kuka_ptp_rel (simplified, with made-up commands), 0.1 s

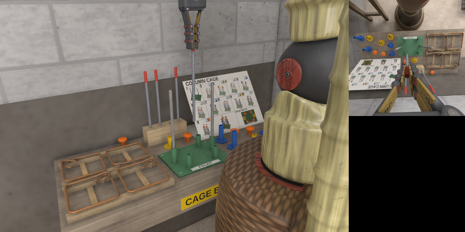R joints 34 4 20 87 0 68 -10, 490 -310 455, 1 0 -100, 42 91 0, 10. Torso joints 223. Base. Camera -25 481 518, 58 -74 -35, -80 -60 -5

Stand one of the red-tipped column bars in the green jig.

PTP_REL {A1 1.13, A2 -3.21, A3 1.02, A4 3.79, A5 0.00, A6 -1.58, A7 -1.14}
GRIP(0.0)
